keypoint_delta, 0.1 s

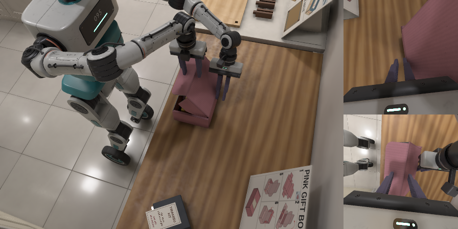R -12 920 701, 7 100 -2, 94 -7 -33, 51. L 106 1057 665, -14 90 -40, -94 0 33, 17. Base. Camera 1133, -9 87 48, 99 10 0

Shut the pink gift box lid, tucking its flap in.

R494523500506500498497500501 L500501500495500502503500499 B500500500
